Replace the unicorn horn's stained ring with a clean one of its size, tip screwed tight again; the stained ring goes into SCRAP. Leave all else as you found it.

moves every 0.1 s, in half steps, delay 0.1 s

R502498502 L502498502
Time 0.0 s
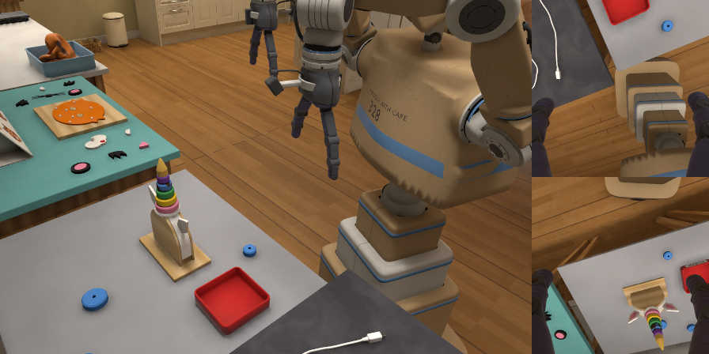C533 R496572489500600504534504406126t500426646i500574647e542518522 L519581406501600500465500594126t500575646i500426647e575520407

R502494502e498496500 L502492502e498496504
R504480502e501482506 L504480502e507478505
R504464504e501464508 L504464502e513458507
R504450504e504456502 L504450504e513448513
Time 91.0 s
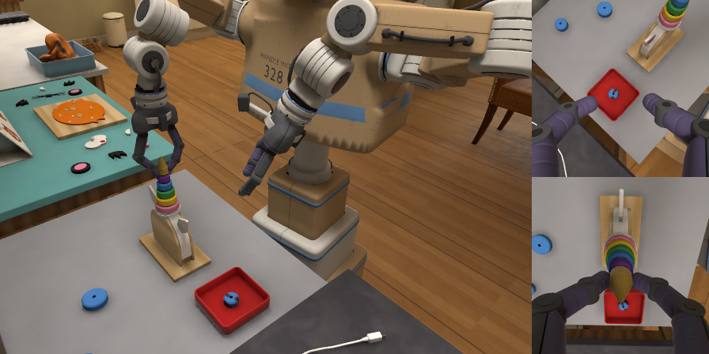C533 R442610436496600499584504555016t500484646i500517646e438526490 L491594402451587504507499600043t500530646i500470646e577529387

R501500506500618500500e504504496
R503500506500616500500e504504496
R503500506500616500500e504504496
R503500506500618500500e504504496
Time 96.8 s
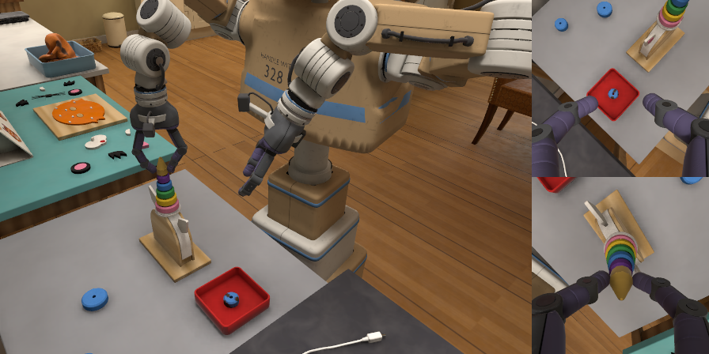C533 R445609437504600500400504493020t500482646i500518647e445518492 L491595402451587504507499600043t500530646i500470646e577529387

Rt500512495
R500498504500506500500t500513495i500479492
R500498504500546500500i500480492
R500498504500590500500
R500498504500610500500
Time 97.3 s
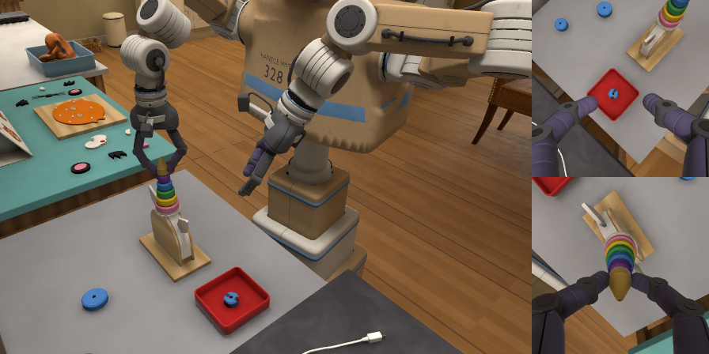C533 R445609437504600500400504498017t500482645i500516646e444519491 L491595402451587504507499600043t500530646i500470646e577529387

R500498504498614500500
R500498504498618500500
R502498504500616500500
R502498502502616500500
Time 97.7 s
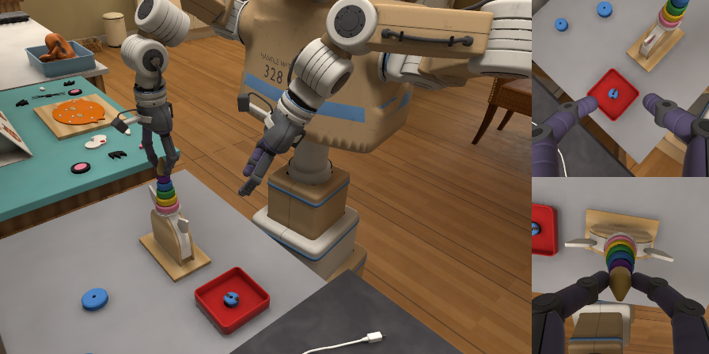C533 R445609435502600496436504576017t500483645i500516646e440523491 L490595402451587504507499600043t500530646i500470646e577529387

R502498502502618500500
R500498504500618502500e501510494
R500498504500614502500e504502498
R500498504500616500500e504500498
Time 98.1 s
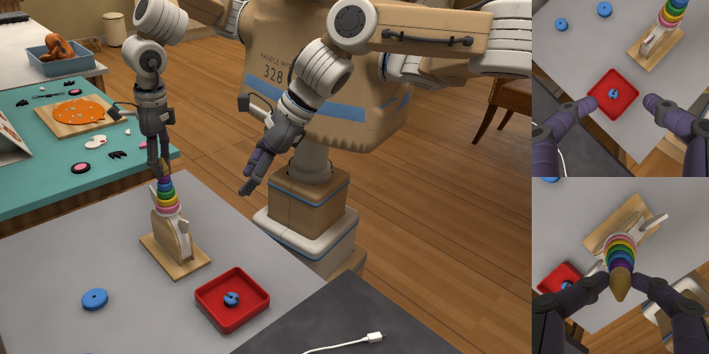C533 R443609435499600497514503599017t500483645i500516646e439526490 L490595402451587504507499600043t500530646i500470646e577529387

R500498504500618500500e504502496
R500498504500618500500e504502496
R500498502500616500500e504504496
R500498504500618500500e504504496
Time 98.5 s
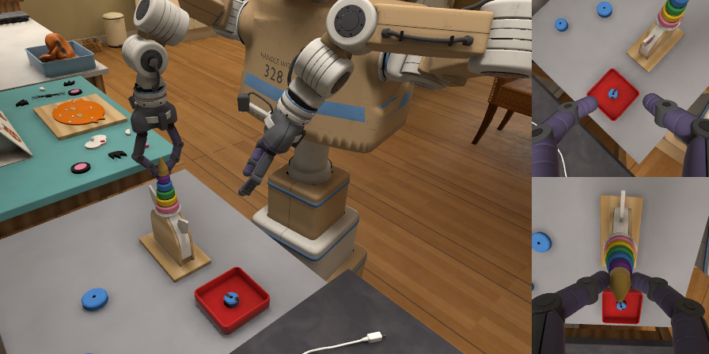C533 R442609435496600499582503557017t500483645i500516646e439526490 L490594402451587504507499600043t500530646i500470646e577529387

R500498504500614500500e504504496
R500496504500614500500e504502496
R500496504500618500500e504504496
R500498504500616500500e504504496
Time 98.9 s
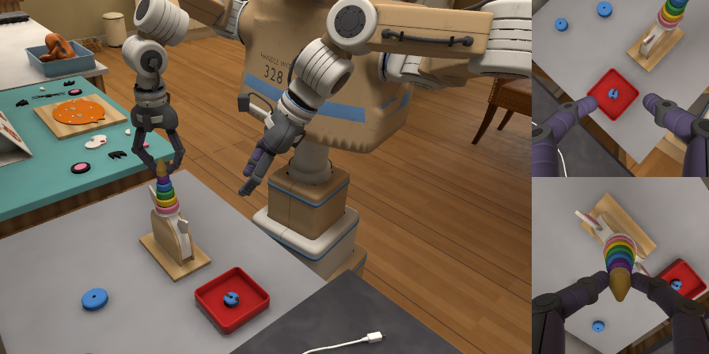C533 R442609436497600502597504476017t500483645i500516646e439526490 L491594402451587504507499600043t500530646i500470646e577529387

R500498504500618500500e504504496
R500496504500618502500e504502496
R500498504500618502500e504504496
R500498504500616500500e502504498
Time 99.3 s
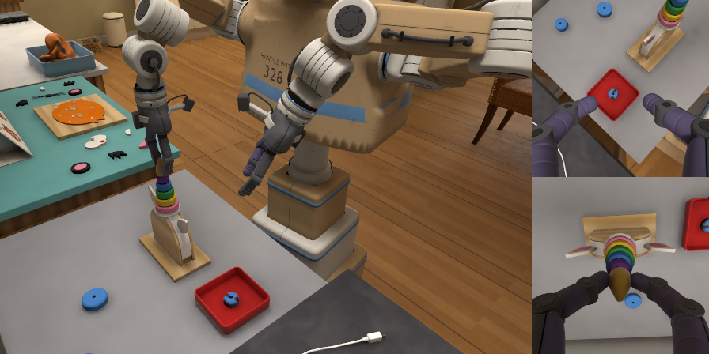C533 R443609438499600504547504412017t500483645i500516646e439526490 L490594402451587504507499600043t500530646i500470646e577529387

R498498504500616500500e504502498
R498496504498616500500
R500496504498608500500t500510496i500485494
R500498504500568500500t500503499i500495498
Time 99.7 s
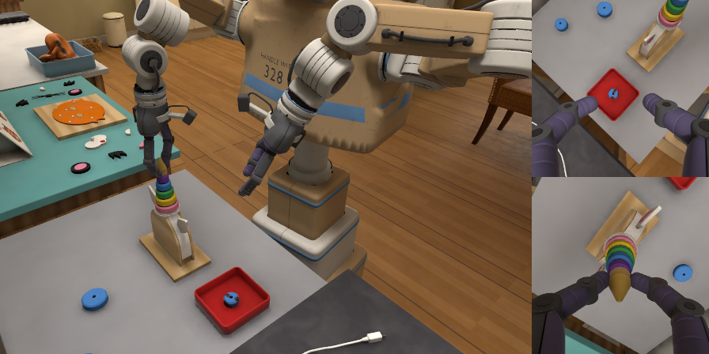C533 R444609438502600504467504406016t500483645i500516646e439527490 L491594402451587504507499600043t500530646i500470646e577529387

R500498504500520500500t500499500i500501500
R502498504500496500500t500497500i500503500
R501498506500482500500t500495500i500505500
R500498504500448500500t500489500i500512500e510488499
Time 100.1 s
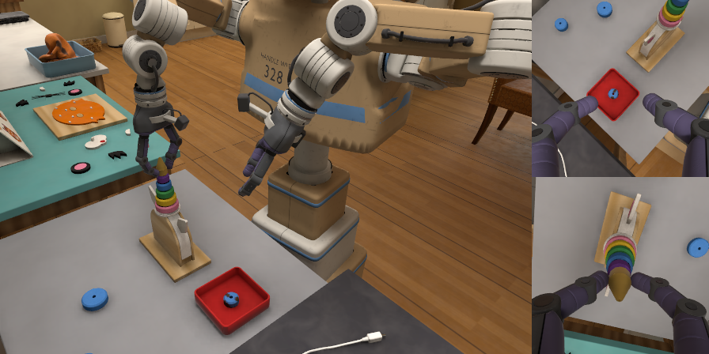C533 R444609438503600503442504418021t500480646i500518646e438529489 L491595402451587504507499600043t500530646i500470646e577529387

R500498504500410500500t500492500i500510500
R500496504500388500500i500507500
R500498504500384500500
R500496504500382498500e517478504
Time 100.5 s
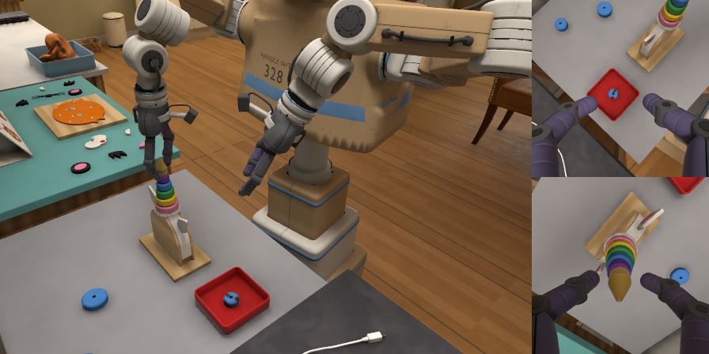C533 R444609438501600504493504400040t500471646i500528646e440525490 L491595402451587504507499600043t500530646i500470646e577529387

R500498504500382498500
R498496504500386500500
R498498504498386500500
R500498504500384500500e502500500
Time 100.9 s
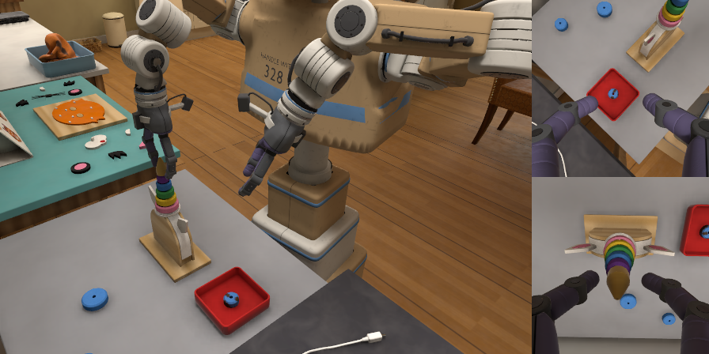C533 R442609437498600504570504429041t500471646i500529646e443521491 L491595402451587504507499600043t500530646i500470646e577529387

R500498504500382498500e498508496
R500498504500384498500e498508496
R498498504500384500500
R500496504500384500500e504504496
